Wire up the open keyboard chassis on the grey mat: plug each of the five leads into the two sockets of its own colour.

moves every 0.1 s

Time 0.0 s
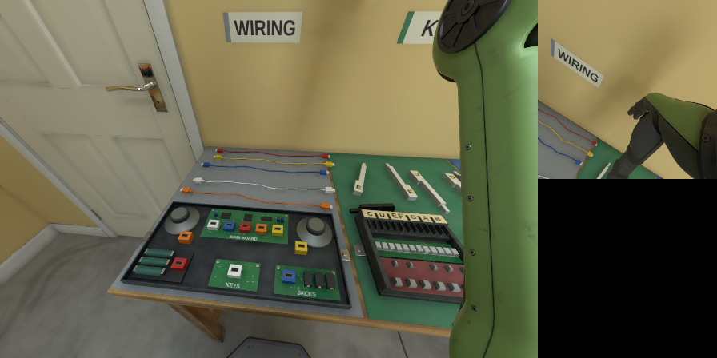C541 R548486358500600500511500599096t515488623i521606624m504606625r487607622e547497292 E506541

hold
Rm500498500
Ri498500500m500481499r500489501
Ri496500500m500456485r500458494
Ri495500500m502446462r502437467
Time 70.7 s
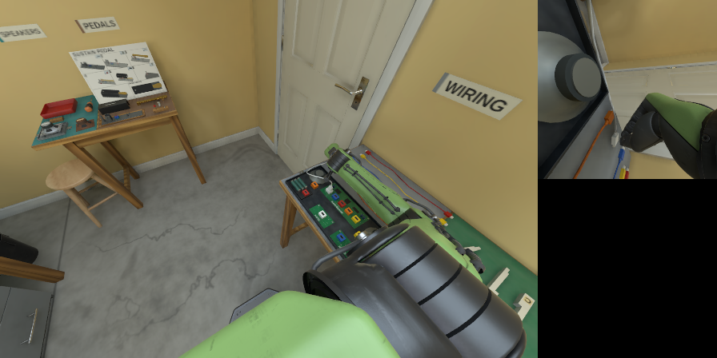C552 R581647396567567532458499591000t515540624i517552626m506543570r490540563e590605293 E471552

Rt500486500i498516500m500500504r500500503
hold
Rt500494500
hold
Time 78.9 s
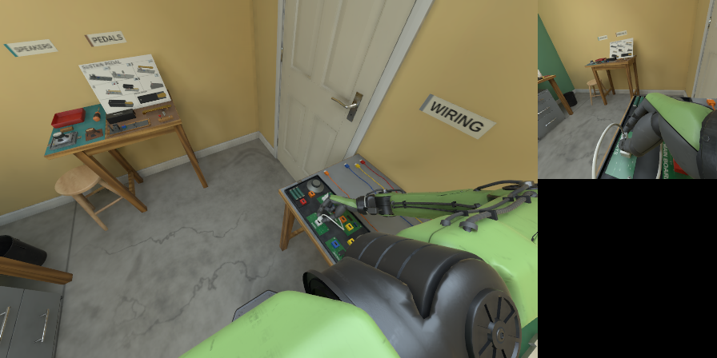C552 R552659330441574467449498586004t515534625i517560626m507545563r490543556e613568286 E471552

hold
R500503500499503499500
R500505499497505499500
R499504499498504499500
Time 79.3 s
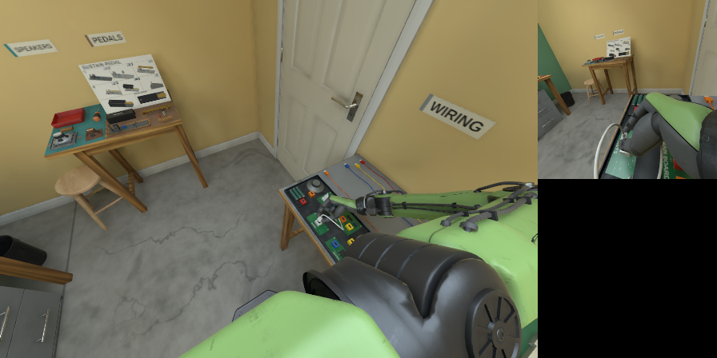C552 R552660330441574468452500588004t515534625i517560626m507545563r490543556e613569285 E471552

R499503499500502499500
R500503500501501499500
R500503500501501499500
R499503500501501499500
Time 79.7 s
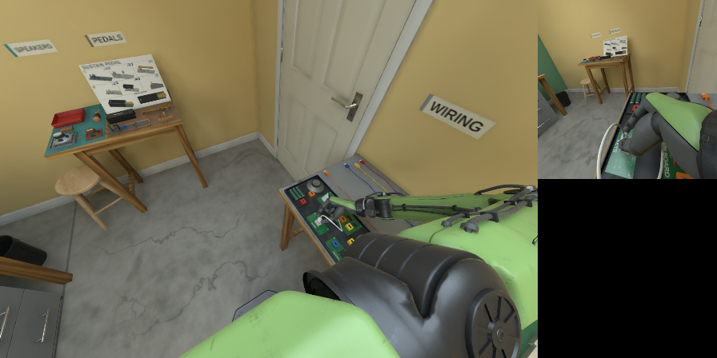C552 R552661330441575469455500589004t515534625i517560626m507545563r490543556e613569284 E471552

Rt501516495i502482494
R501502500t501518493i502480492
R502502500t502521492i503477491
R502502499t502523491i504475489
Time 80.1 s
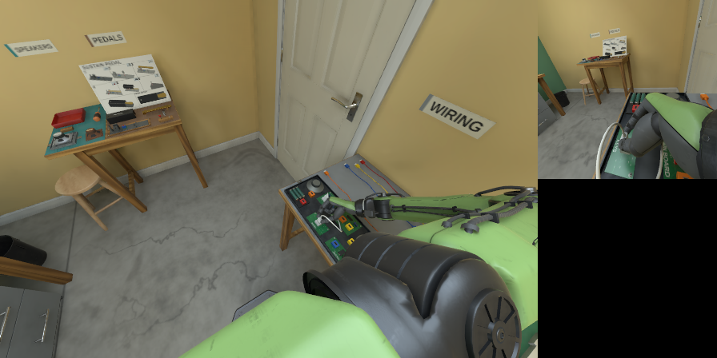C552 R552661330441575470455500589003t516534624i516559626m507545563r490543556e614570284 E471552

R501502498t502526490i505473488
R500502498t503527489i505472487
R499502499
R500502500t503527489
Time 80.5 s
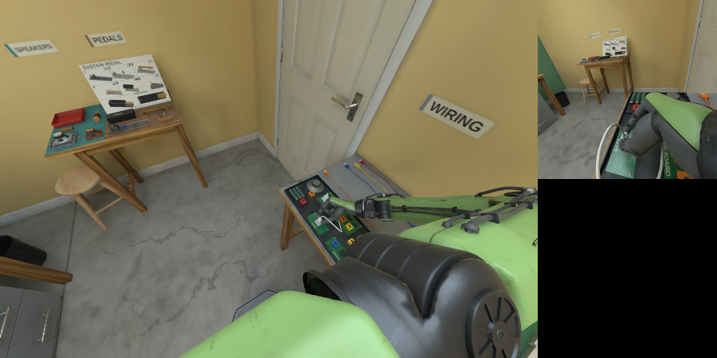C552 R552661330441575470455500589003t515534624i516559626m507545563r490543556e614570284 E471552

R501502500500501499500
R502502500
hold
R501502499500500500500
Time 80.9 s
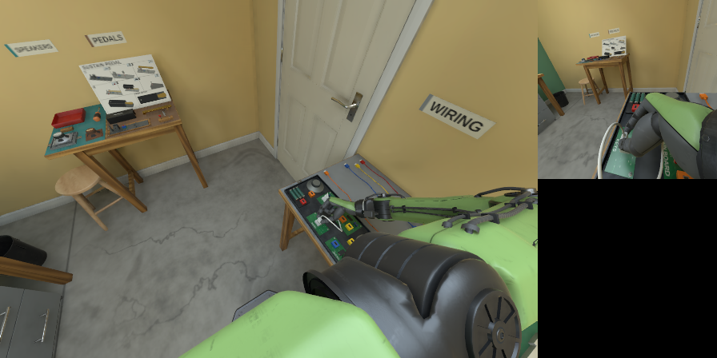C552 R552662330441575471456500590003t516534624i516559626m507545563r490543556e614570284 E471552

hold
hold
hold
hold
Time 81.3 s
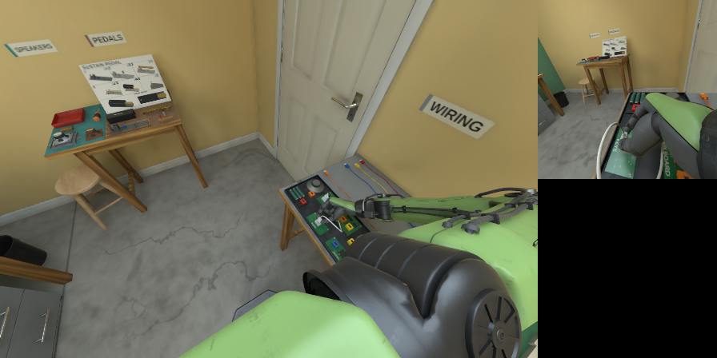C552 R552661330441575471456500590003t516534624i516559626m507545563r490543556e614570284 E471552

R500502500
R499503499
R500503499501501499500
R502503498
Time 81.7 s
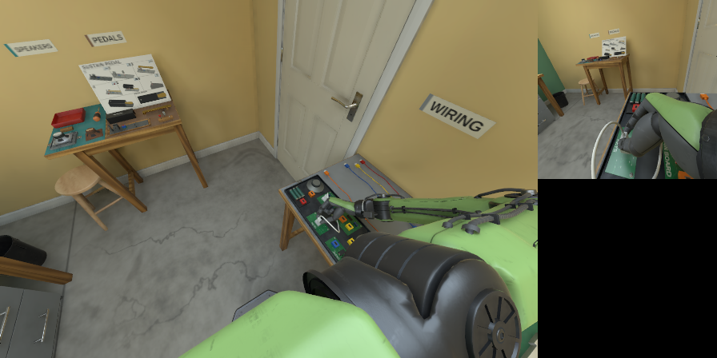C552 R552662330441576472456499590003t516534624i516559626m507545563r490543556e614571283 E471552

R503504498
R503504499500501499500
R503505500
R503505500501501499500
